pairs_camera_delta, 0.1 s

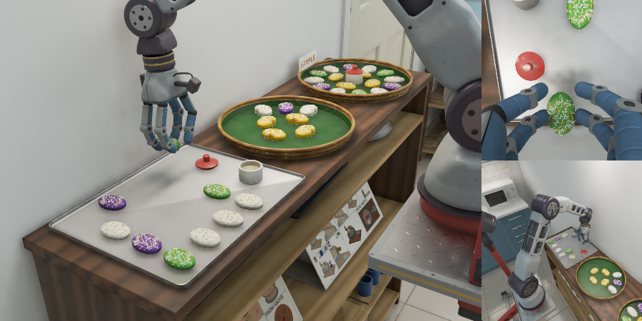R -136 -40 1097, 11 90 41, -55 40 -73, 30, tips 18 -23 147, 18 23 146, -18 23 147, -18 -23 147. Camera 544, -3 -89 -46

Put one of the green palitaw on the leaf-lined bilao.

position x=+27 y=-23 z=+35 grip=-1 index index_x=+0 index_y=+0 index_z=+0 middle middle_x=+0 middle_y=-2 middle_z=-1 ring ring_x=+0 ring_y=+2 ring_z=-1
